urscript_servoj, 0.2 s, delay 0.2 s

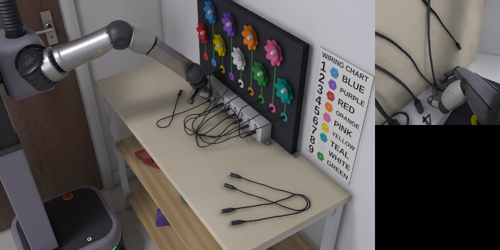R joints 118 21 -2 72 -136 30 13, 631 -280 31, 61 -30 -73, 0 93 -38, 2, tips 15 27 91, 16 47 92, 6 38 53, -9 36 47. Torso joints 724. Base. Camera -101 -1474 1013, 36 70 -62, 87 -50 -6
servoj([2.0535, 0.3684, -0.0348, 1.2512, -2.3720, 0.5186, 0.2343])
rq_move(247)
set_thumb([0.015, 0.027, 0.091])
set_index([0.016, 0.047, 0.092])
set_middle([0.006, 0.038, 0.053])
set_ring([-0.009, 0.036, 0.047])
set_torso([0.724])
set_base([0.000, 0.000, 0.0000])

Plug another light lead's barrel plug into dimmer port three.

servoj([2.0228, 0.3546, -0.0466, 1.1855, -2.3736, 0.5566, 0.2622])
rq_move(255)
set_thumb([0.017, 0.048, 0.078])
set_index([0.020, 0.028, 0.078])
set_middle([0.006, 0.038, 0.052])
